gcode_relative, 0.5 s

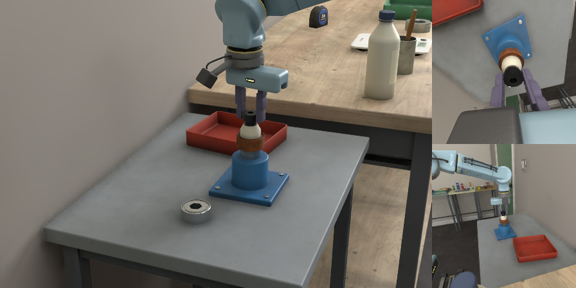R 623 197 150, 1 -1 -100, -98 19 -1, 28. Camera 262 1191 555, 35 -84 -41, -92 -38 -1

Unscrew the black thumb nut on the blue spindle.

G91 G1 X-1.2 Y9.2 Z0.0 A-0.1 B0.5 C36.0 S0.0
